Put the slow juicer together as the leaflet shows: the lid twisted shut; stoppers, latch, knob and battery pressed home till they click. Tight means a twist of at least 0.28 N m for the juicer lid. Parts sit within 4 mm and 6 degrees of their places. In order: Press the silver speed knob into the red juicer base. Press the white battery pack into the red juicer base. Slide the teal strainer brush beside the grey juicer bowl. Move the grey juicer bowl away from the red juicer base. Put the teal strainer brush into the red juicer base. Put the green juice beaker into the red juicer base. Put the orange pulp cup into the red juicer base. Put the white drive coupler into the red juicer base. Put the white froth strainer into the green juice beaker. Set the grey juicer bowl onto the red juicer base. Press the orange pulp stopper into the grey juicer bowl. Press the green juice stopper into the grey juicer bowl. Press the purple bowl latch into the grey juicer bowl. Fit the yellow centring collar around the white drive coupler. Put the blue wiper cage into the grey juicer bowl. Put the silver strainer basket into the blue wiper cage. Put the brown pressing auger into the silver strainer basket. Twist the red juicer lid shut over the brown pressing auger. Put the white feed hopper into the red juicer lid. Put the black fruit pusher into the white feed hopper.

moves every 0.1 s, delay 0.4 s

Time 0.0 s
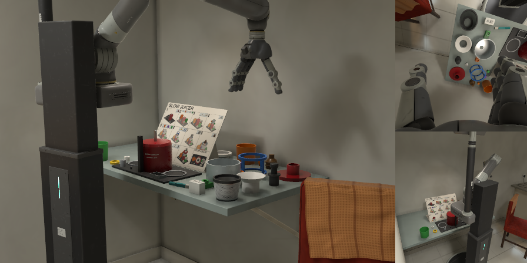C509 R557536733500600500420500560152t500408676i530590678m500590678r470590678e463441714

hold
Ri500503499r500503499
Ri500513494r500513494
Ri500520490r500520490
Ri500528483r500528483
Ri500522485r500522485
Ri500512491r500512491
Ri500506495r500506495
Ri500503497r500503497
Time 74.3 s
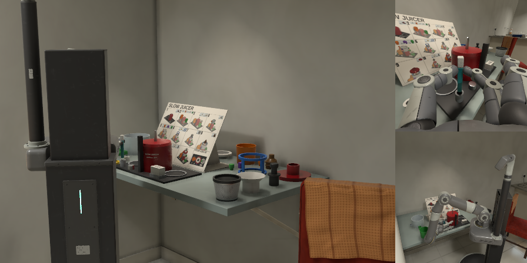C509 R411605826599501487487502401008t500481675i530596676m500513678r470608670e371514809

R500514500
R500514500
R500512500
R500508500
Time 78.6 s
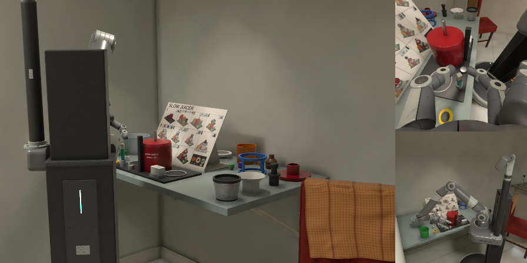C509 R413599826565553446435502424025t500475676i530625657m500523678r470625657e401496802

R504497499521524510500
R504498498522523509500
R503498497523523507500
R503498497523524505500
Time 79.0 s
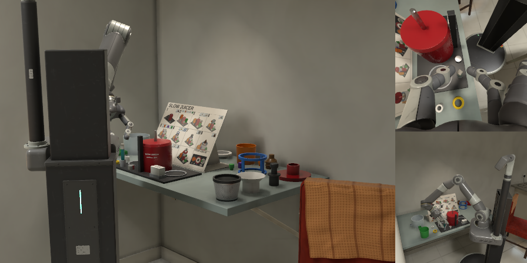C509 R414598826531579447412502452025t500475676i530625657m500523678r470625657e419487791

R502498498522523503500
R502499497521521501500
R501499497517517500500
R501499498512511500500
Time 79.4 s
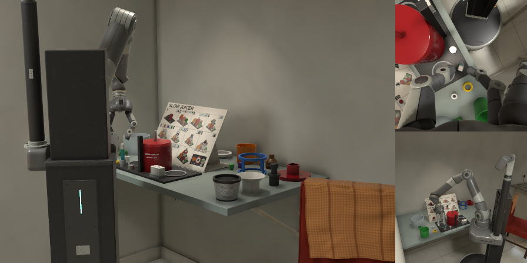C509 R415598826508594466402502482025t500475676i530625657m500523678r470625657e428475772

R501500500506505500500
hold
hold
R499511499
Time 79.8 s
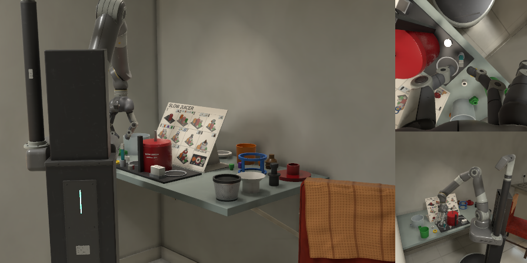C509 R415597826500600497401500516025t500475676i530625657m500523678r470625657e421466753

R499521499
R500527500
R500527500
R499523499
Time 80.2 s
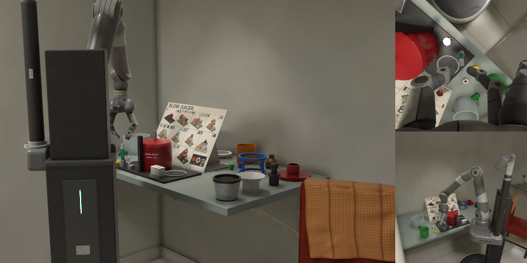C509 R415598826500600500402500518025t500475676i530625657m500523678r470625657e419464750

R499517499
R500509500
hold
hold
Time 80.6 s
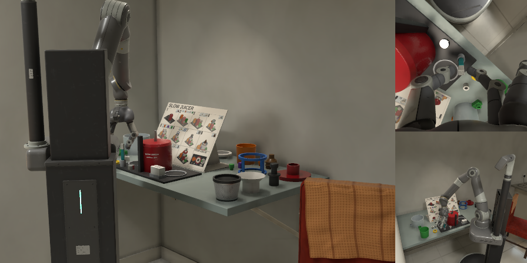C509 R415609826500600500402500518025t500475676i530625657m500523678r470625657e424468758

Rt500505500m500496500
Rt500506500m500495500
Rm500495500
Rt500506500m500495500
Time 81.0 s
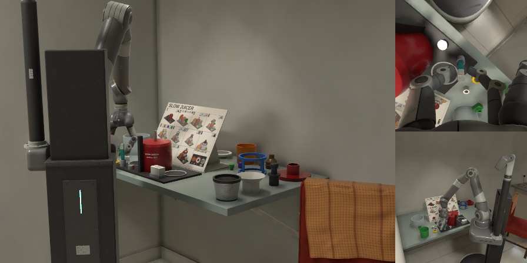C509 R415613826500600500402500518025t500475676i530625657m500523678r470625657e425469761

Rt500506500m500495500
Rt500506500m500495500
Rt500502499m500497499
Rt500504498i500497502m500493497r500497503
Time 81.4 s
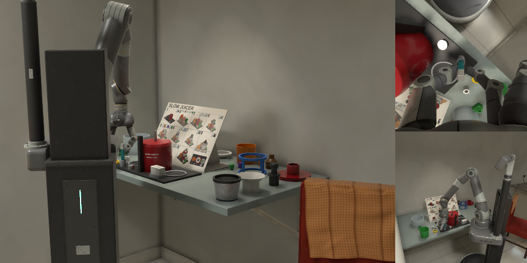C509 R415613826500600500402500518015t500480676i530625657m500519678r470625657e425469761

Rt500506497i500493506m500488495r500493506
Rt500507497i500493506m500488495r500493506
Rt500508497i500492506m500487495r500492506
Ri500492506r500492506
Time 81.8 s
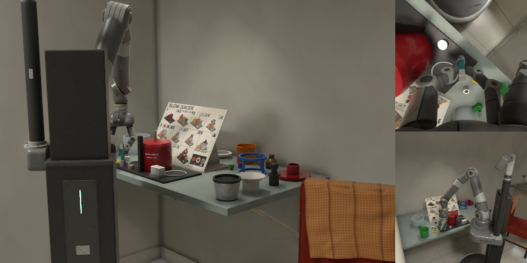C509 R415613826500600500402500518011t500483676i530625657m500517679r470625657e425469761

Ri500492506r500492506
Ri500492505r500492505
Ri500492505r500492505
R500500500500501500500i500492505r500493504
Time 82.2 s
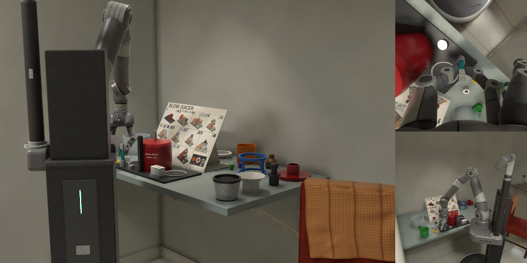C509 R415613826500600500402500518009t500483676i530615664m500516678r470616664e425469761

R500500500500507500500i500492505r500493504
R500499500500513500500
R500499499500520500500i500497501r500495502
R500500499499526499500
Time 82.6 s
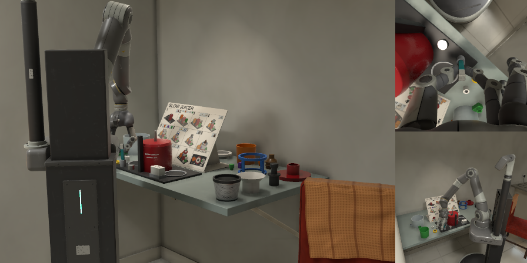C509 R415613826500600500402500518009t500483676i530606671m500516678r470606671e425469761

R501500500499528500500i500499500r500496501
R500499500500526500500i500497501r500496502
R500499499500520500500i500496502
R500500499500514500500
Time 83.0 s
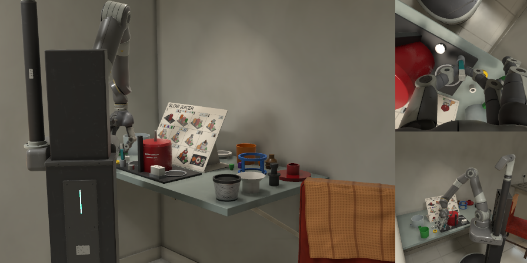C509 R415613825500600500409500542009t500483676i530599675m500516678r470599674e424469761

R501500501500508500500
R501500500
hold
hold
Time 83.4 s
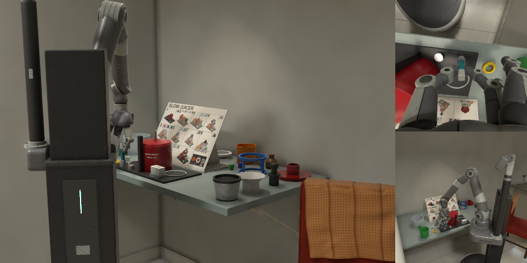C509 R415612825500600499429500571009t500483676i530596676m500516678r470595676e421468761

Rt500506498m500491497
Rt500502499m500497499
Rt500499500m500501500
Rt500498500m500502500
Rt500497500m500503500
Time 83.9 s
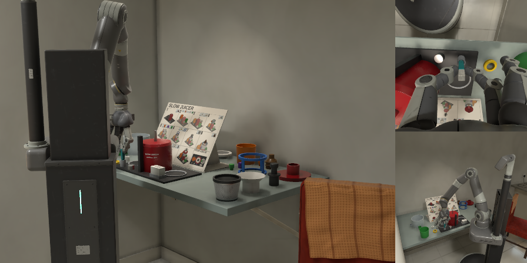C509 R415612825500600500433500574010t500483676i530595676m500516678r470595677e420468762

Rt500496500m500504500
Rt500494500i500514492m500505500r500515492
Ri500517491m500503500r500517491
Ri500517490r500517490
Ri500516489r500515489
Ri500511491r500513490
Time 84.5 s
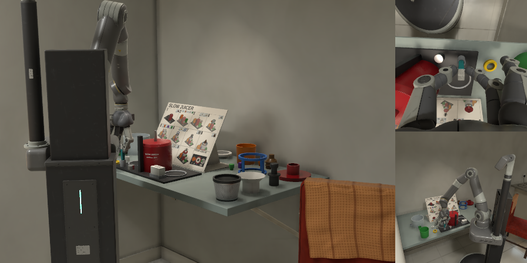C509 R415612825500600499433500574017t500479676i530595676m500520678r470595676e420468762

Ri500509492r500510492
Ri500504496
Ri500503497r500502498
Ri500503497
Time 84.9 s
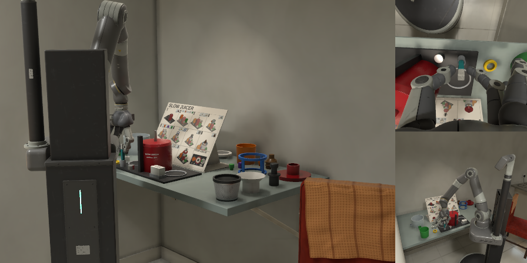C509 R415612825500600499433500574023t500475676i530618663m500522678r470617664e420468762

R500499500r500501499
R500495500i500503497
R499490500
R500484500i500505496
R500480500
R498477502i500505496
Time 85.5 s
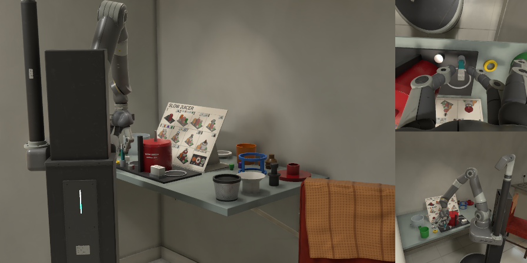C509 R415612825500600499433500574024t500475676i530617664m500522678r470624657e420468761

R495476505500499500500t500497500i500505496m500504500
R491482512500498500500t500488500i500504496m500512500
R486490518499498500500t500480500m500520500
R482497522499497500500t500475500i500504496m500525500e507506515
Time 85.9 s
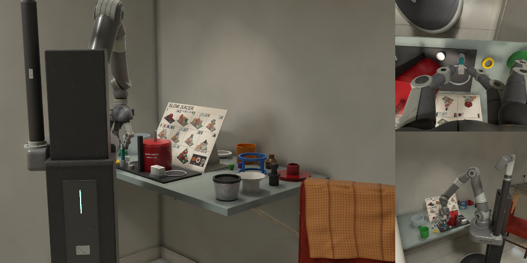C509 R415606826500600500433500574024t500475676i530619662m500522678r470625657e418466757

R481499523500497500500t500472500m500527500
R481500522500497500500t500475499m500524499
R481501522500497500500t500483499m500515499
R481501523501497500500
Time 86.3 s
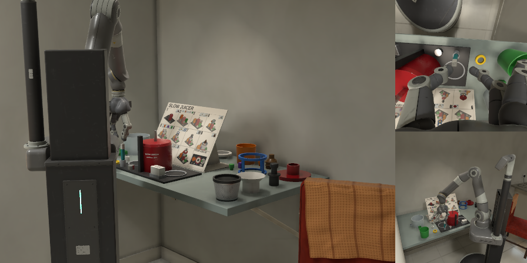C509 R411598830500600500431500572043t500466676i530621660m500533679r470625657e415465755

R481500522501497500500
R481500522501497501500
R482501523500497501500
R482501523500497500500
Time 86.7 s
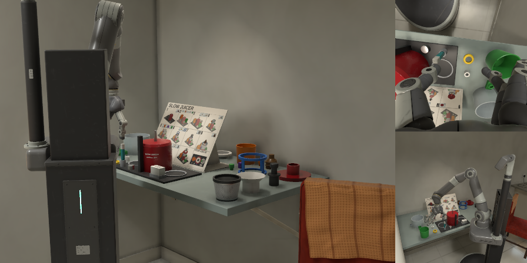C509 R403598840500600499428501569100t500438676i530621660m500562678r470625657e417469764

R481501523501497500500
R481500522501497500500
R482500522501497500500
R482501522501497500500
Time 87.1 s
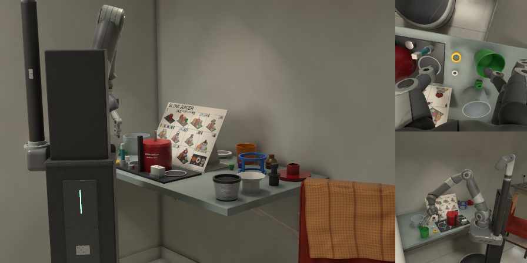C509 R394598850500600499425500566106t500435676i530621660m500563678r470625657e417473773

R483502520500497500500
R487506515
R491511510501499500500
R496511506
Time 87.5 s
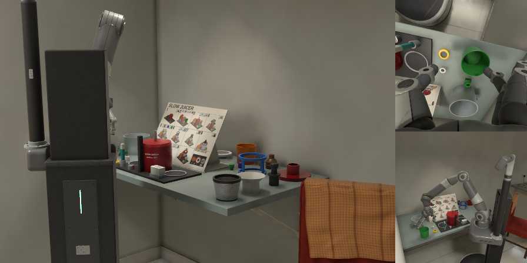C509 R386598860500600500422500562106t500434676i530621660m500564678r470625657e415478781

R498509502
hold
hold
hold
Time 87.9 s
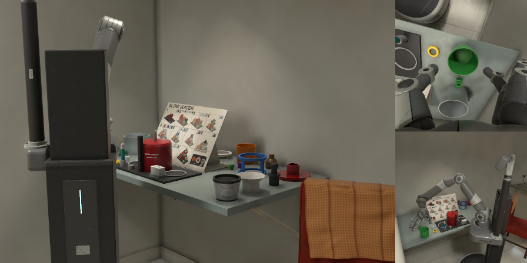C509 R380601867500600500420501560106t500434676i530621660m500564678r470625657e413483788

R500510501500499501500
R501520502
R501523501i500505496
R500520500
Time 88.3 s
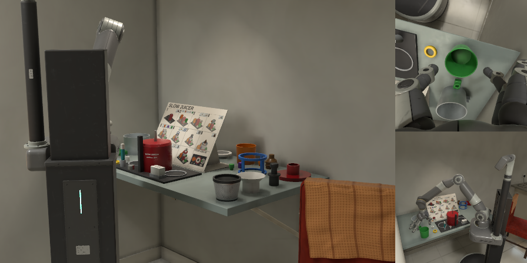C509 R379603868500600500420500560106t500434676i530621660m500564678r470625657e412484789

R500516500i500503497
R500512501e504507506
R500506500
hold
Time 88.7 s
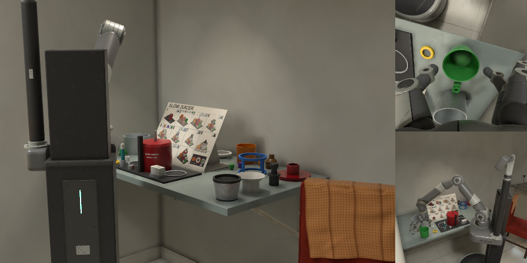C509 R379610868500600500419500559106t500434676i530622659m500564678r470625657e413487793

hold
R500500500t500504500m500495500
Rt500512500m500487500
hold
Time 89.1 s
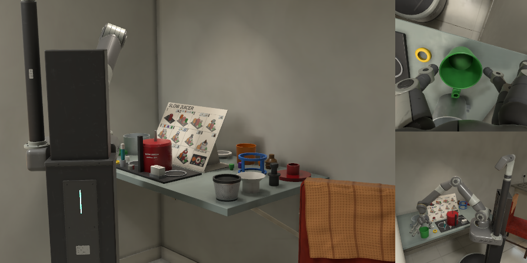C509 R379616868500600500419500559106t500434676i530625657m500564678r470625657e414490795

Rt500509500m500495500
Rt500494500m500499500
Rt500496500i500498502m500494500r500498502
Rt500500501i500493506m500488500r500493506
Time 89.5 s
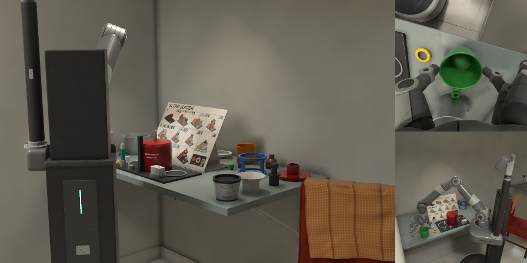C509 R379616868500600500419500559097t500438676i530625657m500559678r470625657e414490795

Rt500508500i500493506m500485499
Ri500492506r500492506
Rt500511500i500492506m500487499r500492506
Ri500492506r500492506
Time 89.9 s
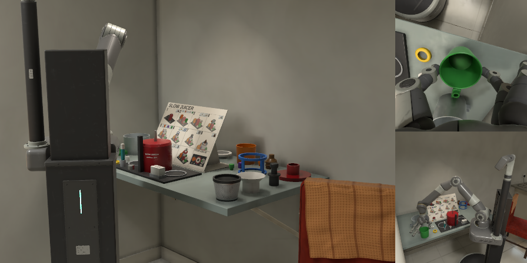C509 R379616868500600500419500559090t500440676i530625657m500553678r470624657e414490795

Ri500492505r500492505
Rt500509500i500492505r500492505
R500498500i500492505r500492505
R501488499i500492505r500492505
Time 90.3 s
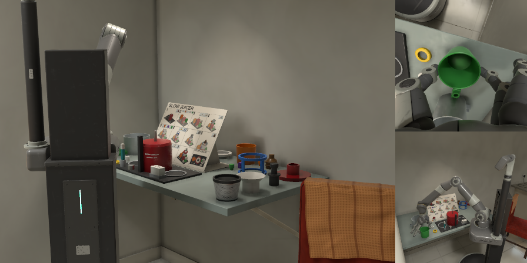C509 R379616868500600500419500559086t500440676i530615664m500549678r470615665e414490795

R502476498500501500500i500492505r500493504
R507463493500504500500
R514457488500506500500
R523459481499509500500
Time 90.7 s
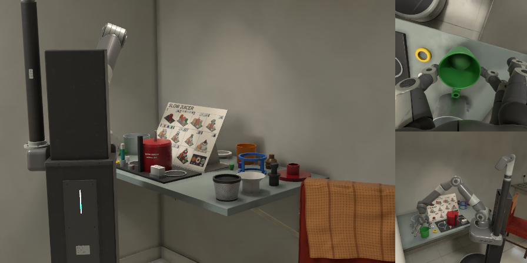C509 R379615868500600500419500559086t500441676i530606671m500550678r470605671e414489795

R529463477499512500500i500500499r500498501
R533468474499514500500
R534470471499515500500i500499500
R535471471499515500500i500497501
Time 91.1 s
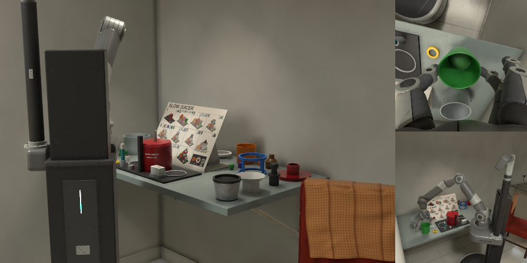C509 R383601865500600501422499563086t500441676i530598675m500550678r470599675e415481786

R535471471499515500500
R535471471499515500500
R536472471499515500500
R537475470499515499500
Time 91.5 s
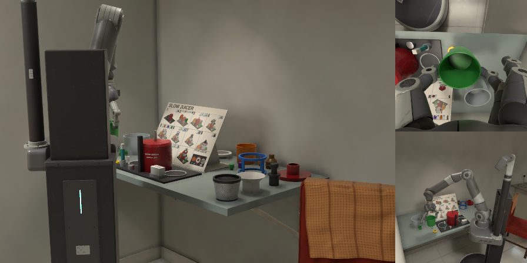C509 R397586854499600501437499577086t500441676i530598675m500550678r470598676e415470768

R538478469499516499500
R538480469499516500500
R539483468499517500500
R541488467499517500500
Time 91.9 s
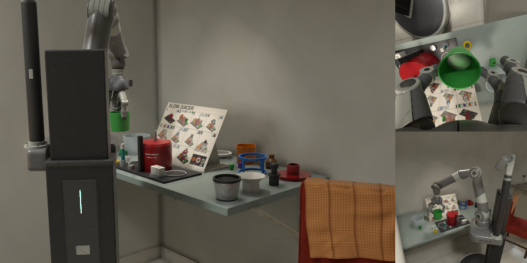C509 R412573842499600501456499590086t500441676i530595676m500550678r470597676e411463751

R540491467499517500500
R541494467499517500500
R541497466499517499500
R541500466499517499500
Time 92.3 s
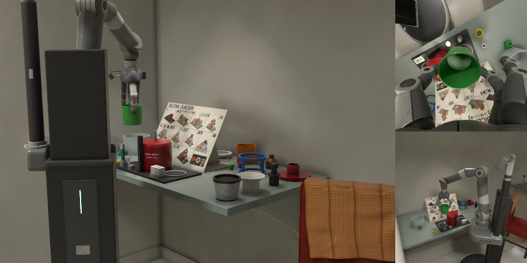C509 R429564828500600501479499598086t500441676i530595676m500550678r470597676e405460738

R541502466499517500500
R541504467499518500500
R540506467500517499500
R537514469500516499500
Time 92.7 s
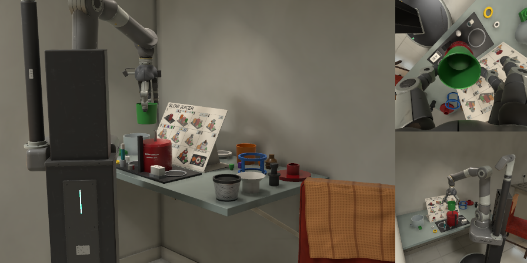C509 R448562813500600501506499600086t500441676i530595676m500550678r470597676e401459732

R533524473499514500500
R523538482499509500500
R512548491500505499500
R504551496
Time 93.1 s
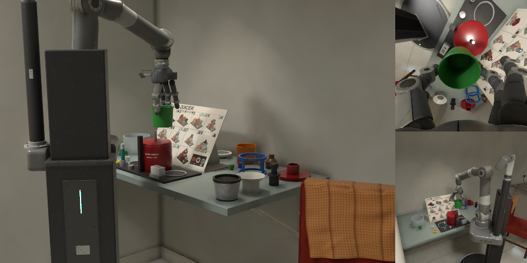C509 R466563799500600501532499595086t500441676i530595676m500550678r470597676e403459731

R500552499
R499551501e530508514
R499548501
R499538501
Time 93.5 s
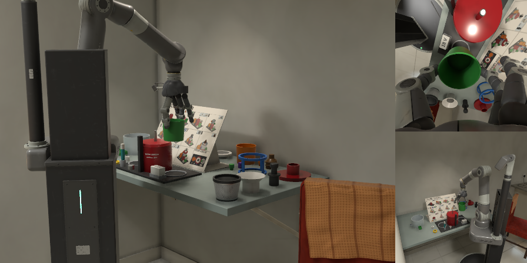C509 R477579790499600500547500589086t500441676i530595676m500550678r470597676e412460735

R498526502
R498513501
hold
R500500500
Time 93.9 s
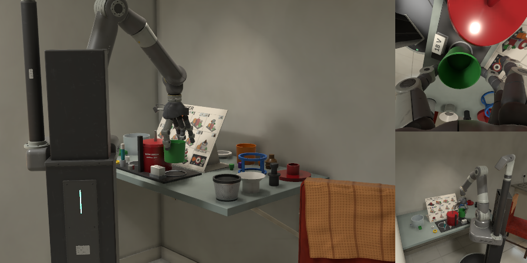C509 R477602790500600500547500588086t500441676i530595676m500550678r470597676e425464742

hold
hold
R500504500
R500508500500500499500
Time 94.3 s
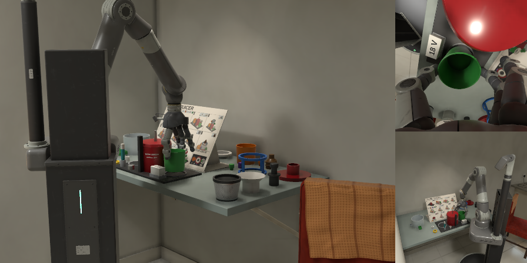C509 R477609790500600500547500588086t500441676i530595676m500550678r470597676e429466745

R500508500
R500505500
R500505499
R500506499
